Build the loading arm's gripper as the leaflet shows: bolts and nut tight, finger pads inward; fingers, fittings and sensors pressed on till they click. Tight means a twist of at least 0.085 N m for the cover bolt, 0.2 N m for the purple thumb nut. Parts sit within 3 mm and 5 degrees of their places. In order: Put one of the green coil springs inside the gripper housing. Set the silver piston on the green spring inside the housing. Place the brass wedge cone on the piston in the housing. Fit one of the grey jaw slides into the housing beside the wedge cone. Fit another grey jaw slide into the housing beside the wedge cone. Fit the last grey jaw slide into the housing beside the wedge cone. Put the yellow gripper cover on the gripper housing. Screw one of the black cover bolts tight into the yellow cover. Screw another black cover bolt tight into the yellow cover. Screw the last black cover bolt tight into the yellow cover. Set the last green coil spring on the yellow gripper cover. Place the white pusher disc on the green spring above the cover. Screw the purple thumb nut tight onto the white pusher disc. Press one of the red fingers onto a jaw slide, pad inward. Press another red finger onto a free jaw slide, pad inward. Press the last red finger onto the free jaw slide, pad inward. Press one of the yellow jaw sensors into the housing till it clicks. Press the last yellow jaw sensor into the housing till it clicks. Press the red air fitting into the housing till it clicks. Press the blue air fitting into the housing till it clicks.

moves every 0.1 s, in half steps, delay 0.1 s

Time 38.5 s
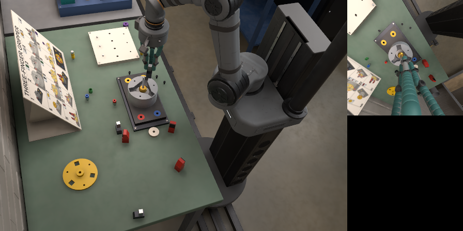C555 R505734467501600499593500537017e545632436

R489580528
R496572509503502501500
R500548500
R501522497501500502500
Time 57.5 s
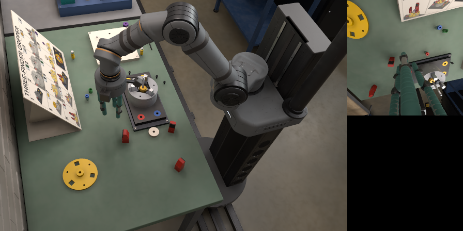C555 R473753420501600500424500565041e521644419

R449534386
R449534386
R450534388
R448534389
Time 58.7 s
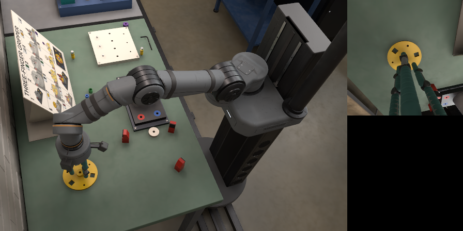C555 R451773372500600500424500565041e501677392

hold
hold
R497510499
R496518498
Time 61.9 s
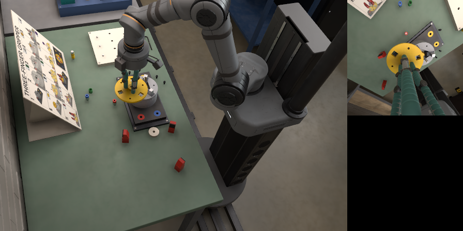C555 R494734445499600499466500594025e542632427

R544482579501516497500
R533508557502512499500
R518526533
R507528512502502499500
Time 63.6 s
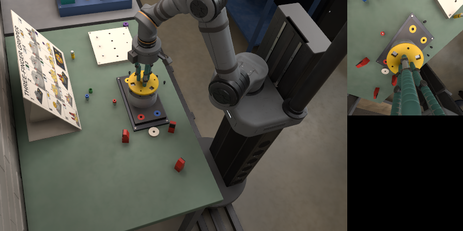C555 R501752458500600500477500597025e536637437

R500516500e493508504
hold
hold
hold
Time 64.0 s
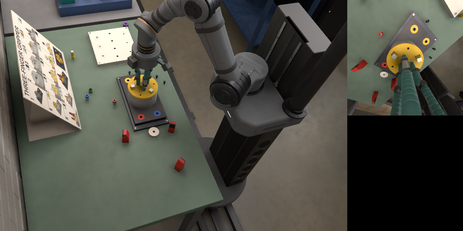C555 R501755458500600500477500597025e535638437

R500504500500500500514
R500504500500500500506
hold
hold
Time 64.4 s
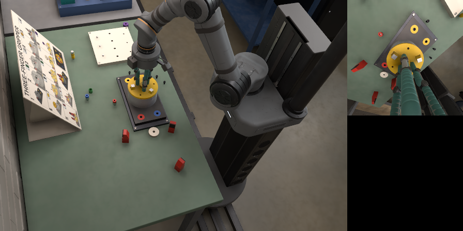C555 R501755458500600500478500597031e535638437

R502494499
R502478499
R500454500
R498432501
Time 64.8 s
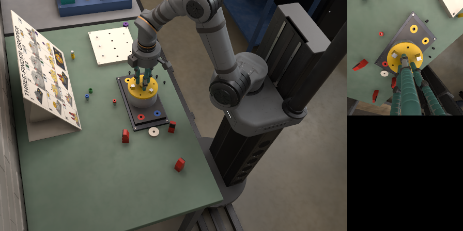C555 R501752458500600500478500597031e536637437

R503426505500498500500
R509436511499496498500
R522466524499492498494
R538508543499484498500
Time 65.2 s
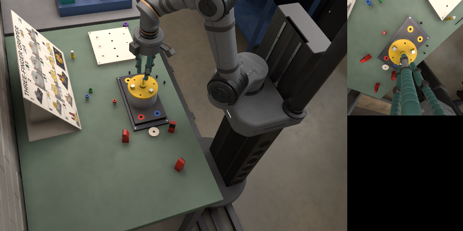C555 R503738460499600500475500597031e543632433

R553542559500480500500
R562560570500476500500
R564570571502474499500
R561580566502476499500
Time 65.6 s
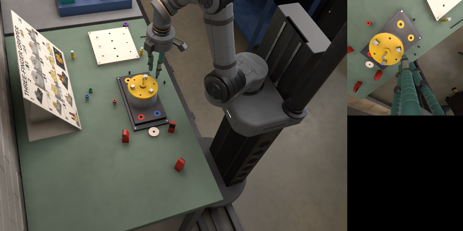C555 R514747473499600499460500592025e544632441

R551590553502482499500
R535596537502488499500e480552571
R520584521502492499500
R509560506
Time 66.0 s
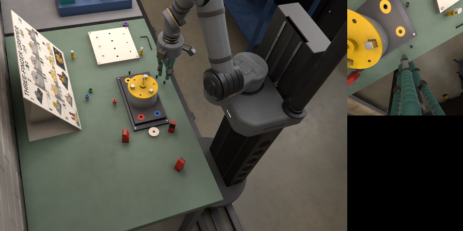C555 R524767483500600499449501586025e540641457

R501532502
hold
R500502500
hold
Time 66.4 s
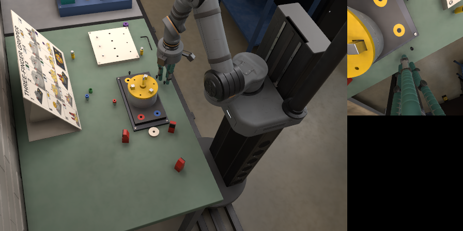C555 R524773483500600500448500585025e538646462

hold
hold
R499508498
R499516498
R500518500
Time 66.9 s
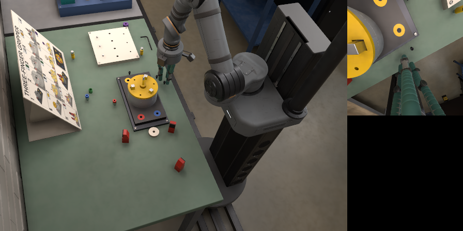C555 R524774483500600500448500585025e537647463

R500516500
hold
R500504500500500500475
hold
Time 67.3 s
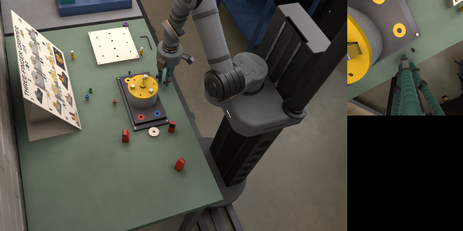C555 R524777483500600500448500585025e536649464

R500500500
hold
hold
hold
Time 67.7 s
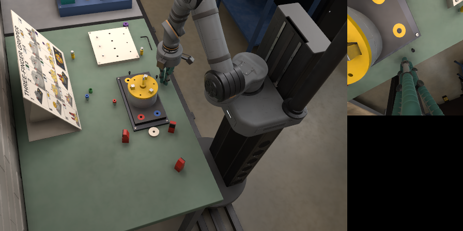C555 R524777483500600500448500585009e536649464

R500498500
R500484500
R500464500
R500432500
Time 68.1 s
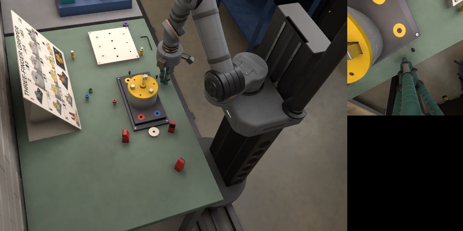C555 R524776483500600500448500585008e537648464

R499406498
R494390494500494500500
R490390487499482498500
R477406467499458498500
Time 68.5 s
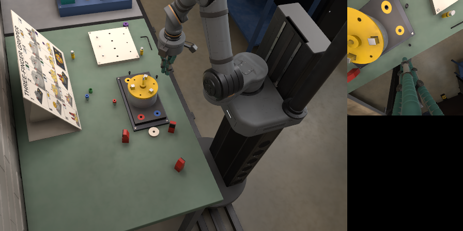C555 R524757483499600501447499585008e543636452

R462430446499434498500
R453458430499418498500
R446476423499406498500
R444484420498402501500
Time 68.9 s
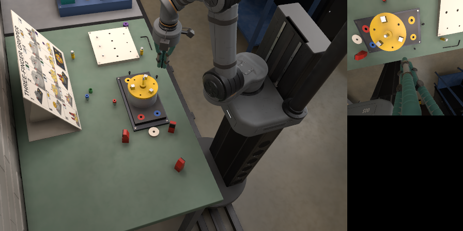C555 R516741470500600501411500546008e547630436

R445486418498402501500
R446492420498406501500
R451506427498414501500
R462536446498434501500
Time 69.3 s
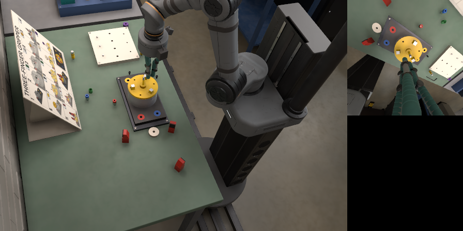C555 R505738456501600501401501484008e546630431

R476560465498458501500
R490558483498478501500
R497542495e483516503
R500522500499500503500e494512501
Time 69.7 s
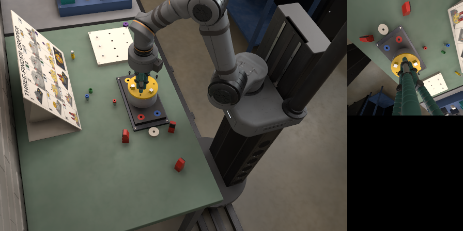C555 R499748447501600500413501450008e538634430

R500508500
hold
hold
hold
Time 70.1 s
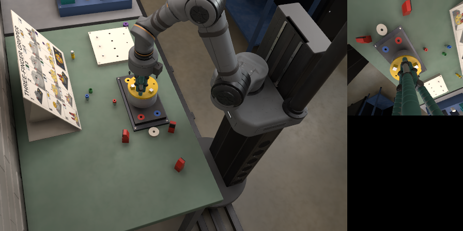C555 R499751447500600500413500450008e537635430

hold
R501508502
R501516502
R500520500
R500518500
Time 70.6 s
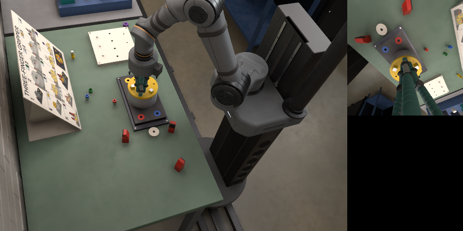C555 R499753447500600500413500450008e535636431

R500512500
hold
hold
R500504500500548500500
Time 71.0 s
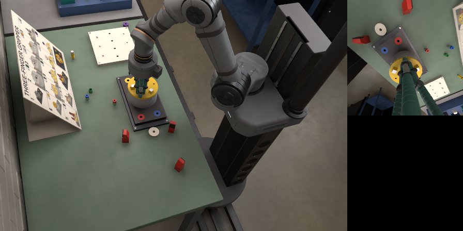C555 R499755447500600500413500450008e534637431

R500504500500596500500
R500504500499614498500
R500504500499616498500
R500504500500616500500
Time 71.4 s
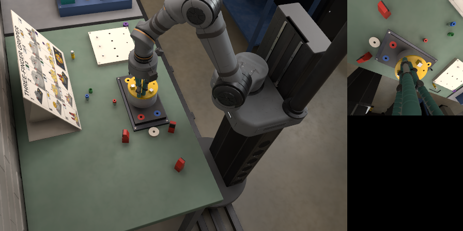C555 R499755447500600500401500514008e535637431

R500504500498618501500
R500504500498618501500
R500504500500616500500
R502504499500614500500e504512495
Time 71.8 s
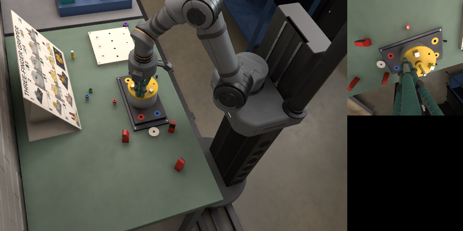C555 R499755447500600500447500585008e535638430

R502504499498616501500
R502504499498616501500
R502504499499618498500
R502504499499618498500
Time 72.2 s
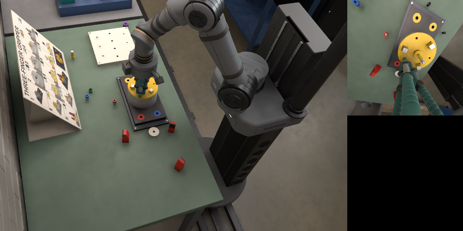C555 R499755447499600500518500598008e536639430

R502504499500616500500
R502504499498616501500
R502504499498614501500
R502504499500618500500
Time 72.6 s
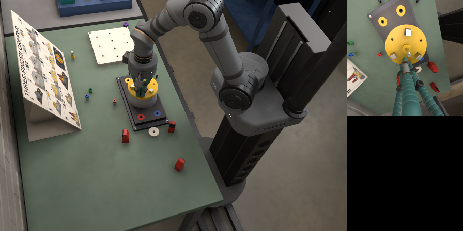C555 R499755447500600500587500550008e537639430

R502504499499616498500
R502504499499618498500e505508501
R502504499500618500500
R502504499500616500500
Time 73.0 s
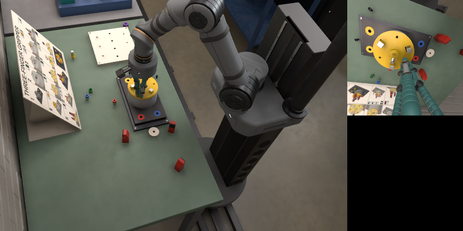C555 R499755447500600500590500456008e538640429

R500504500500616500500
R500504500499616498500
R500504500497616499500
R502504499500616500500
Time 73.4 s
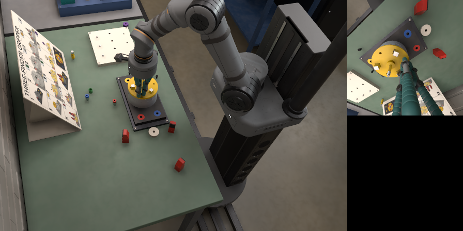C555 R499755447500600500536500407008e538641429

R502504499500608500514
R500504500500568500508
R500504500499526498500
hold
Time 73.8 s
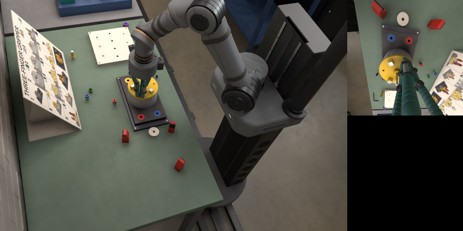C555 R499755447500600500466500406013e538641429

R500500500500492500500
R502500499500450500500
R502498499500406500500
R500498500500384500500e504500500
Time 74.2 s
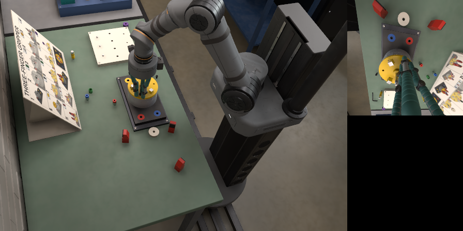C555 R499756447500600500478500402017e537641429

R498500501500380500500
R500500500500382500500
R500500500500382500500
R500500500500382500500
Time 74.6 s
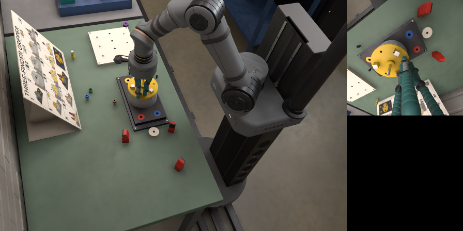C555 R499755447500600500562500421016e537641430

R500498500500380500500
R500500500500380500500
R500500500500380500500
R498500501500382500500e502498499
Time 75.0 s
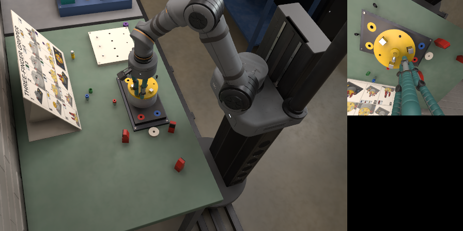C555 R499755447500600500600500499016e537640430

R500500500500380500500
R502500499500380500500
R500498500500382500500
R498498501500380500500
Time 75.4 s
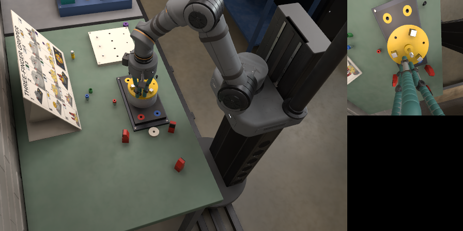C555 R499755447500600500554500584017e536639430

R500500500500380500500
R501500502500380500500
R500500500500382500500e498504501
R500500500502380499500
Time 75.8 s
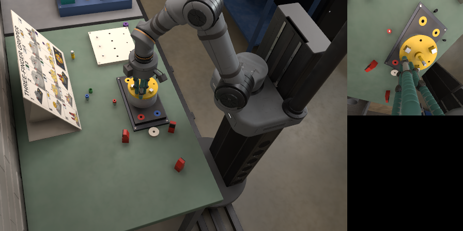C555 R499755447499600500469500595016e536638430

R502500499502380499500
R500500500500380500500
R498500501500380500500
R501498502500380500500
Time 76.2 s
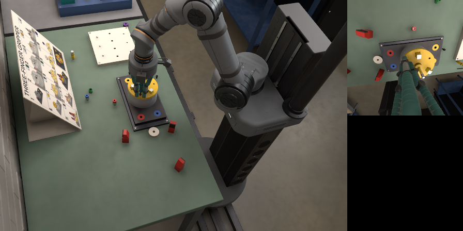C555 R499755447500600500406500534016e535637431

R500498500502388499500
R500500500500428500500
R500500500500474500500
hold
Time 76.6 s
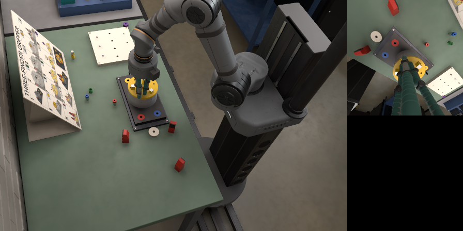C555 R499755447500600500404500472017e535637431

hold
R500500500500502500483
hold
hold
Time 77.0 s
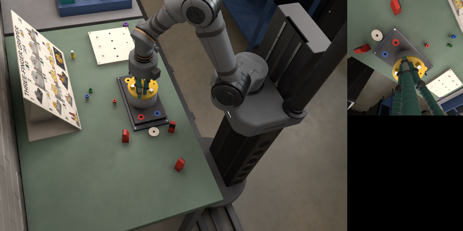C555 R499755447500600500404500470016e535637431

hold
hold
hold
R500500500500508500500
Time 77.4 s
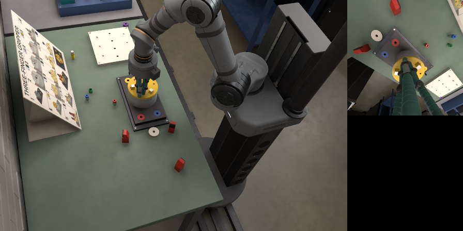C555 R499755447500600500404500471008e535637431

R500500500500550500500
R500500500500594500500
R500500500500614500500
R500500500500620500500e506510494
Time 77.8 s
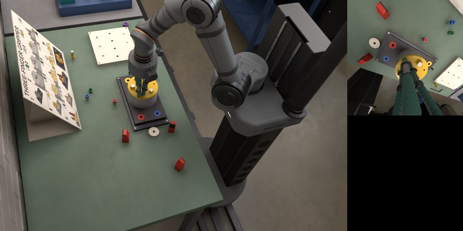C555 R499755447500600500401500517007e535637431

R500500500498620501500
R502500499498620501500
R500500500498620501500
R500500500499620498500
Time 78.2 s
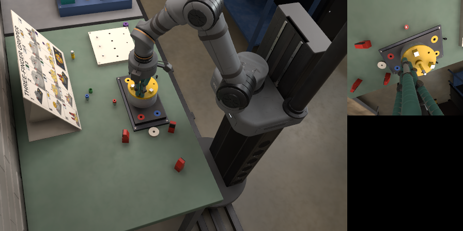C555 R499755447500600500452500588007e536638430

R500500500500618500500
R500500500500618500500
R500500500498618501500
R500500500498620501500
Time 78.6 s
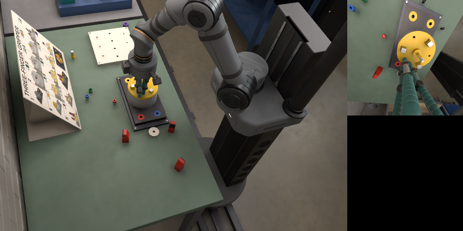C555 R499755447500600500528500596007e536639430

R502500499500620500500
R502500499500620500500e504508495
R502500499500620500500
R502500499500618500500
